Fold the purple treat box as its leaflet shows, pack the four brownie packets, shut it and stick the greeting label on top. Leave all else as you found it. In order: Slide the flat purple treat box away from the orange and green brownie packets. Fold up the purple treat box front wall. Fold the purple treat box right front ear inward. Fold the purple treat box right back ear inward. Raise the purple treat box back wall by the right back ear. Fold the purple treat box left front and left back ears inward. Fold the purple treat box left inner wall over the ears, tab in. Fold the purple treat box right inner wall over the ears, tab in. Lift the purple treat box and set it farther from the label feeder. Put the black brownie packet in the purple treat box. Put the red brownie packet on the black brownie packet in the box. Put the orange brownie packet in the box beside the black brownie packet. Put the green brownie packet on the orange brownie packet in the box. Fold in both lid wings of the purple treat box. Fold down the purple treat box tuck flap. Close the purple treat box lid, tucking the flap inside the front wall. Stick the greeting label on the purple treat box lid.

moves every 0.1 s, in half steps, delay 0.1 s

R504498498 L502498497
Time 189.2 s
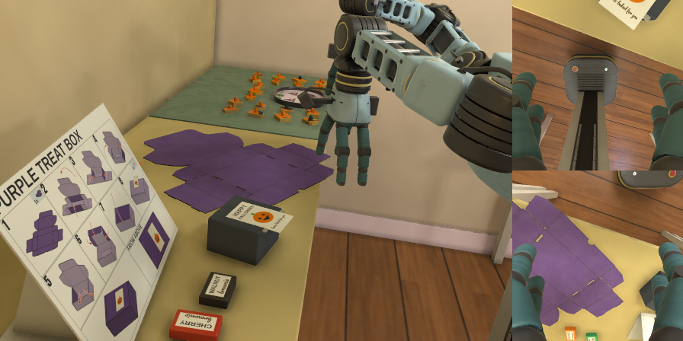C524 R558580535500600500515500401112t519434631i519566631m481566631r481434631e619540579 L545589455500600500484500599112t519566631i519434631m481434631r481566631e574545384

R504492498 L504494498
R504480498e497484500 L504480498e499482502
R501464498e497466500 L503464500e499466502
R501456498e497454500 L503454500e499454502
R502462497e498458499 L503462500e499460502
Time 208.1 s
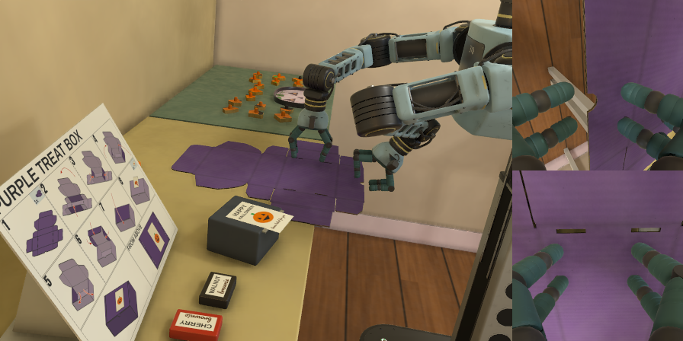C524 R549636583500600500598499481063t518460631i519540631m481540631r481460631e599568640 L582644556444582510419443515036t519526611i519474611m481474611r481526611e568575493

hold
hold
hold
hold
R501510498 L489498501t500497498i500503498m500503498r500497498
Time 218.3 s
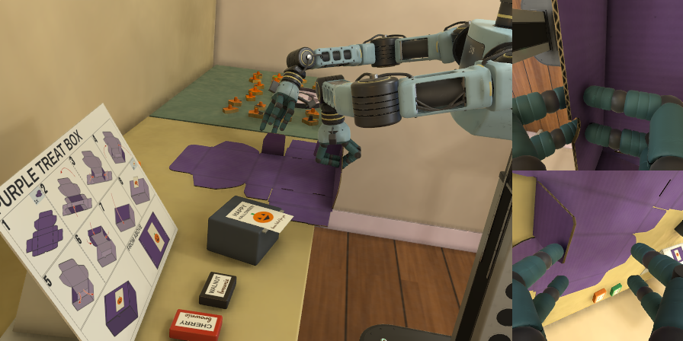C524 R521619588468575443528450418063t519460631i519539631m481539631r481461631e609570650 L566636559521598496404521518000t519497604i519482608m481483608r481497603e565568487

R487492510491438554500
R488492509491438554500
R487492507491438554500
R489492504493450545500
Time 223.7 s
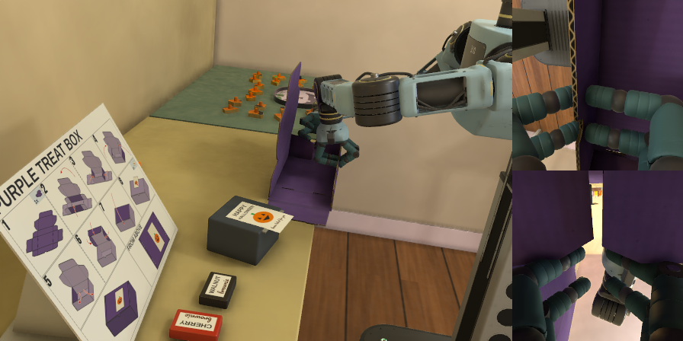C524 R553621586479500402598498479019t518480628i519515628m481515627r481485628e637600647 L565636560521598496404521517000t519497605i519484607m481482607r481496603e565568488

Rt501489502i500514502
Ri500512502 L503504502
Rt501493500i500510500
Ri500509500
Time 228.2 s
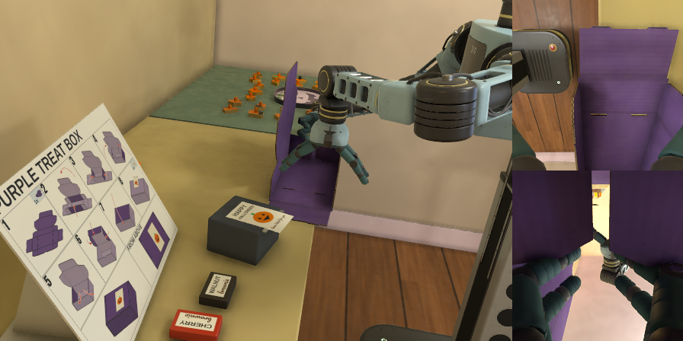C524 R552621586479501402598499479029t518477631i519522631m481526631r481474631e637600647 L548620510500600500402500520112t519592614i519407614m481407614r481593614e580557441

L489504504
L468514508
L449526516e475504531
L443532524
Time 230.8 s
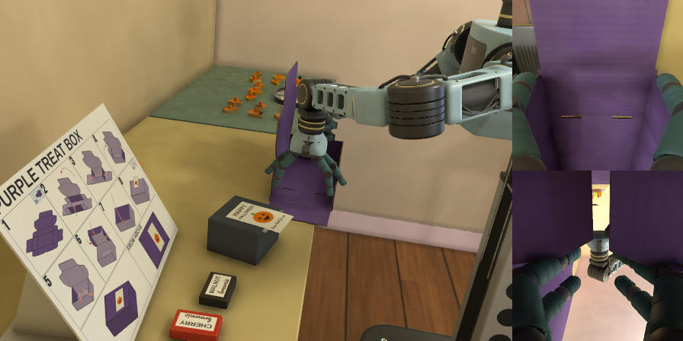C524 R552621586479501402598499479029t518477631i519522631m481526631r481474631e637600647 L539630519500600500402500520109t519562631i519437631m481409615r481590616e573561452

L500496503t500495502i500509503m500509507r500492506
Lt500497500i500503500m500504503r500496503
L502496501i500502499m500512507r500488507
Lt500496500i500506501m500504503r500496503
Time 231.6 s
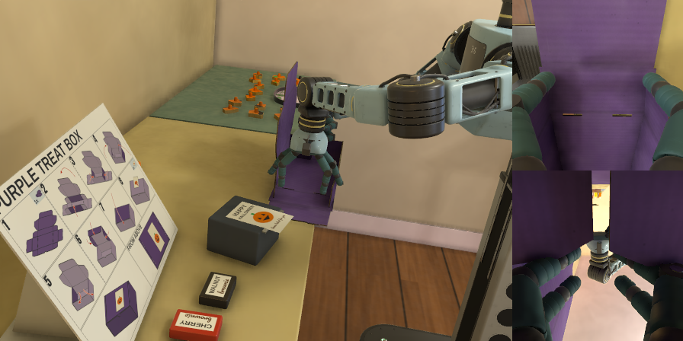C524 R552621586479501402598499479029t518477631i519522631m481526631r481474631e637600647 L539629520500600500402500520081t519549632i519453633m481417621r481582622e573560452

Lt500498500i500503500m500505503r500494503
Lt500496499i500505499m500507503r500492503
Lt500495500i500506499m500508504r500492504
Lt500495499i500505499m500508504r500492504
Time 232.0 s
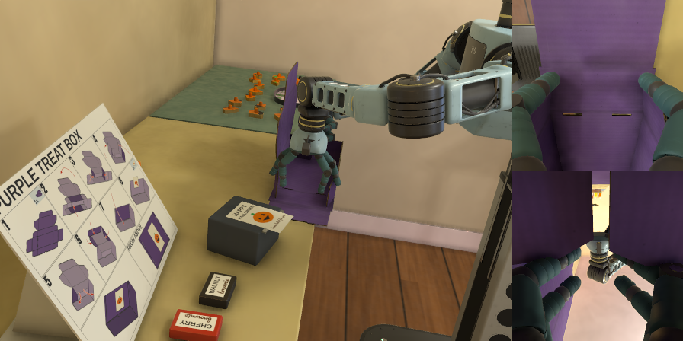C524 R552621586479501402598499479029t518477631i519522631m481526631r481474631e637600647 L539629520500600500402500520072t519545632i519457632m481421623r481577624e573560452

L500500500t500494499i500506499m500510505r500490505
Lt500493499i500508499m500512506r500488506
Lt500508500i500486499m500511504r500491504
Lt500514500m500526505r500476505
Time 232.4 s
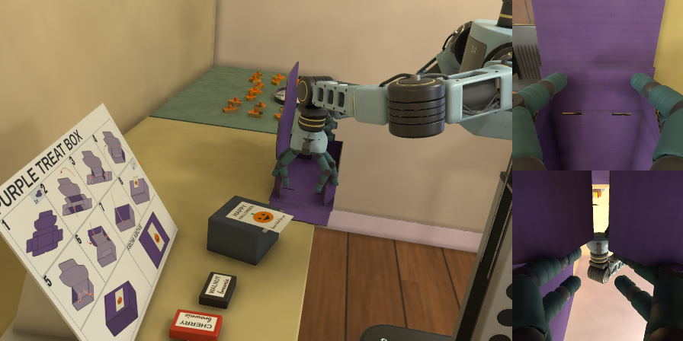C524 R552621586479501402598499479029t518477631i519522631m481526631r481474631e637600647 L539629520500600500402500520058t519538631i519464631m481428627r481571627e573560452

Lm500527504r500475503
Li500493500m500525503r500475502
Lm500518501r500483500
Lm500511500r500489500
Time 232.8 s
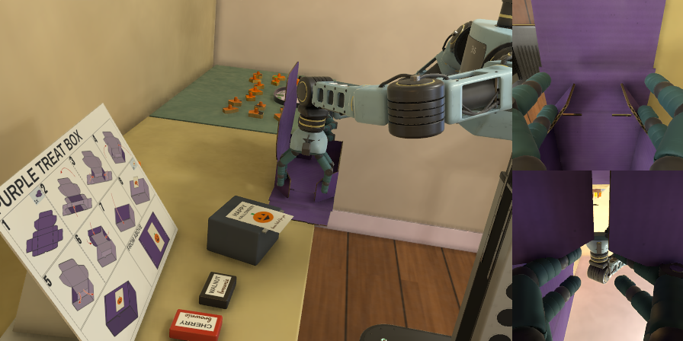C524 R552621586479501402598499479029t518477631i519522631m481526631r481474631e637600647 L539629520500600500402500520089t519553631i519448631m481452631r481549631e573560452

Lm500506500r500494500
Lm500502500r500497501
Lm500499501r500500501
Lm500498501r500502501
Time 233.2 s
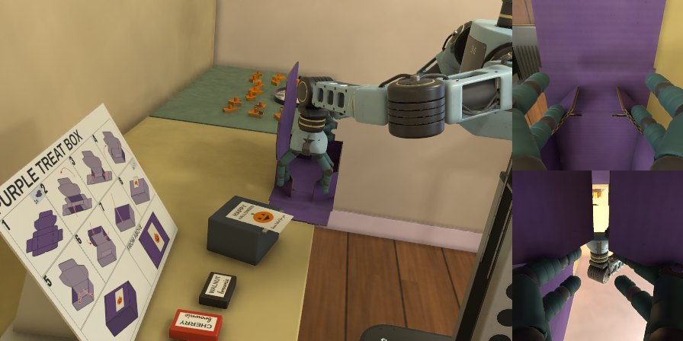C524 R552621586479501402598499479029t518477631i519522631m481526631r481474631e637600647 L539629520500600500402500520090t519553631i519447631m481456631r481544631e573560452

Lm500496501r500503501
L501500506t500489501i500510500m500501500r500499500
L501500511t500487500i500511499m500499499r500501499
L504500521t500488500i500511500m500498499r500501499
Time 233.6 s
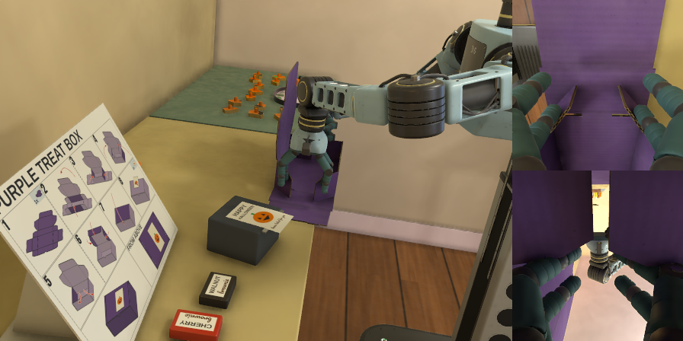C524 R552621586479501402598499479029t518477631i519522631m481526631r481474631e637600647 L539629520500600500402500520080t519547631i519451631m481454632r481547632e573560452

L506500528t500489500i500511500r500502500
L507498536t500488500i500512500
L508498545t500490500i500512500
L509498550t500495500i500505500
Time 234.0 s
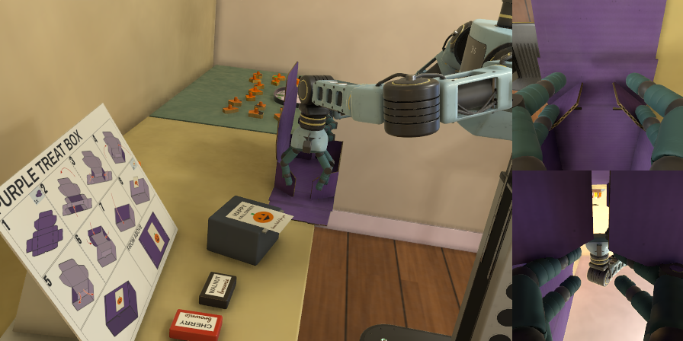C524 R552621585479501402598499479029t518477631i519522631m481526631r481474631e637600647 L540629523500600500402500520052t519532631i519464631m481451631r481549631e571561455

L511500554t500497500i500505500
L511500557t500496499i500505499m500506500r500495500
L511500560t500488497i500517496m500519500r500482500
L511500557t500480493i500530489m500535495r500466495
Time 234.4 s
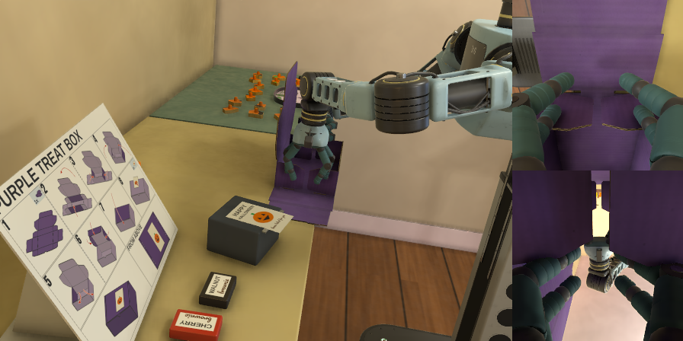C524 R552621585479501402598499479030t518477631i519523631m481526631r481474631e637600647 L541629531500600500402500520039t519527631i519471631m481454631r481546631e569561460

L511500554t500476490i500538482m500544488r500456488
L509500543t500511503i500489503m500504500r500495500
L506500528m500489503r500510503
Lm500479506r500521506
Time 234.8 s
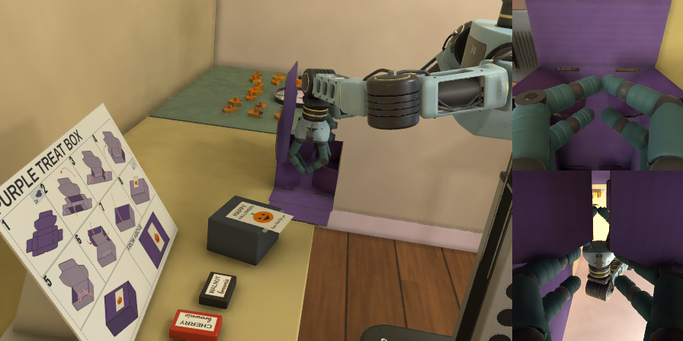C524 R552621586479501402598499479030t518477631i519523631m481526631r481474631e637600647 L543628539500600500402500520010t519516628i519491626m481486627r481514627e567562467

Lm500483504r500516503
Lm500487502r500512502
Lr500509501
Lr500505500
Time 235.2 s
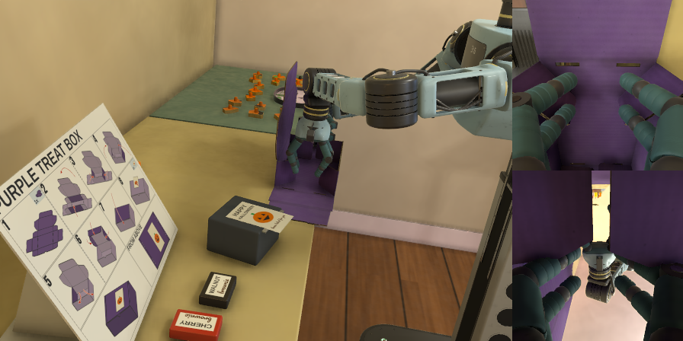C524 R552621586479501402598499479030t518477631i519523631m481526631r481474631e637600647 L543628540500600500402500520039t519528631i519473631m481468632r481532632e566562468

Lm500498500
Lm500499500r500501499
Lt500509500i500491500m500492499r500509499
Lt500520500i500479500m500478498r500522498
Lt500525500i500473500m500468496r500532496
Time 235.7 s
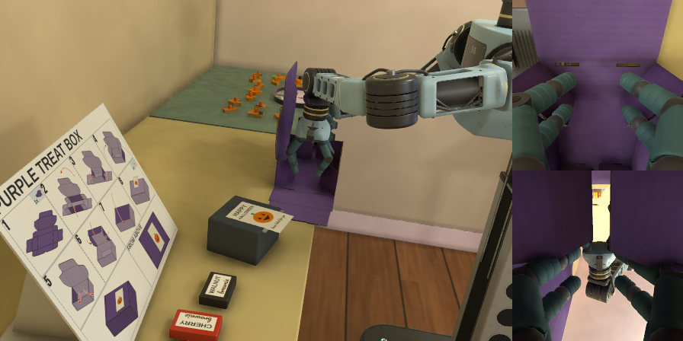C524 R552621586479501402598499479030t518477631i519523631m481526631r481474631e637600647 L543628540500600500402500520043t519530631i519471631m481465632r481535631e566562468

Lm500469495r500530495
Lm500477495r500523495
hold
Lm500492497r500508498
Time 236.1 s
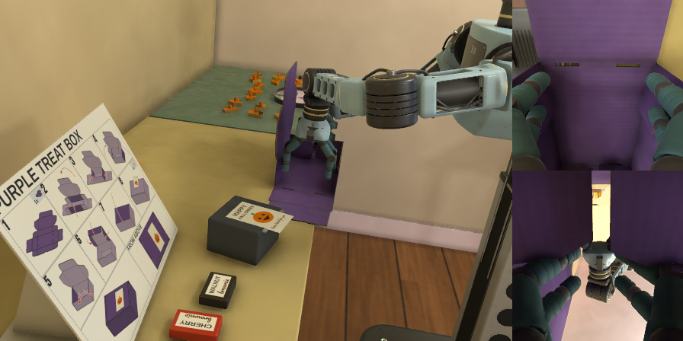C524 R552620586479501402598499479031t518476631i519524631m481526631r481474631e637600648 L543628540500600500402500520092t519554631i519446631m481437629r481563629e566562468

Lm500494497r500506498
Lm500495498r500504498
Lm500496498r500503499
Lm500498499r500501499
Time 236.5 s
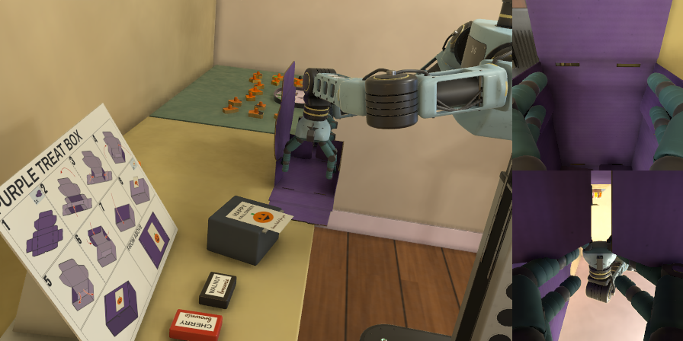C524 R552620586479501402598499479033t518475631i519525631m481526631r481474631e637600648 L544628540500600500402500520094t519555631i519445631m481437629r481564629e566562468

Lm500499499r500500499
Lm500500499r500499500
Li500502500m500501500r500499501
L495498481t500489500i500512500m500515502r500484502
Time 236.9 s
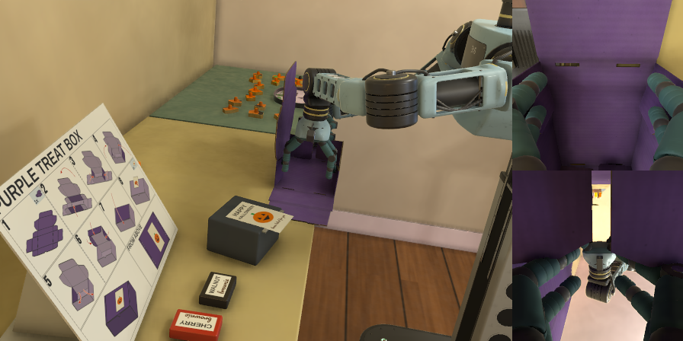C524 R552621586479501402598499479032t518476631i519524631m481526631r481474631e637600648 L543628540500600500402500520094t519555631i519444631m481438629r481562629e566562468

L488498450i500512500m500517502
L482494420t500489499i500512500m500515501r500486500e520484436
L481492401500498500500t500496500i500505500m500512500r500489500
L482480397500486500500t500495500i500505500m500505500r500495500
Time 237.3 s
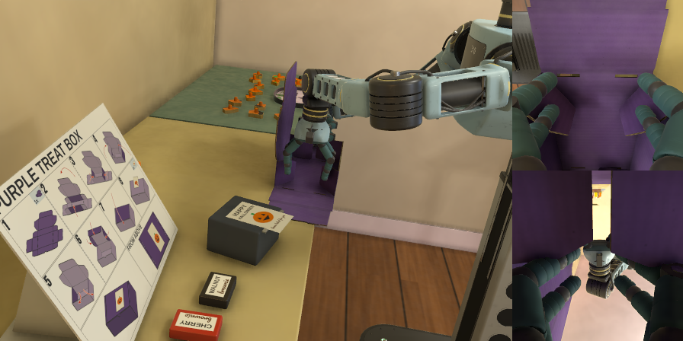C524 R552621586479501402598499479031t518476631i519524631m481526631r481474631e637600648 L542628534500600500402500520073t519544631i519455631m481453631r481547631e568562463

L485466399498468499500t500496500i500504500m500505500r500495500
L487452406498454499500t500499500i500502500m500502500r500498500
L491444414498444499500t500492499i500514499m500515499r500486499
L496452433498450499500t500499500i500501500m500501500r500499500
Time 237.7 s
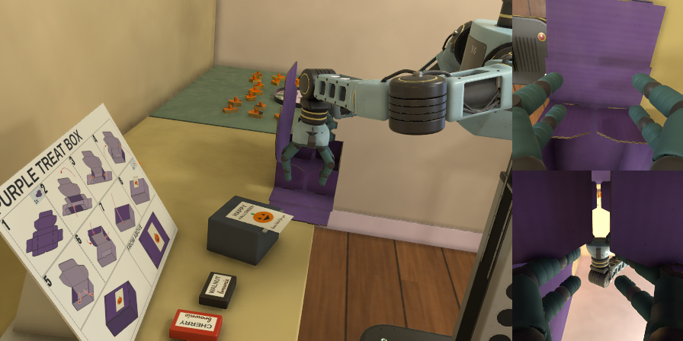C524 R552621586479501402598499479031t518476631i519524631m481526631r481474631e637600647 L539623518499600501400499507064t519540631i519460631m481459631r481541631e573558451

L498468460t500491499i500513499m500513499r500487499
Lt500502500i500496500m500496500r500503500
hold
hold
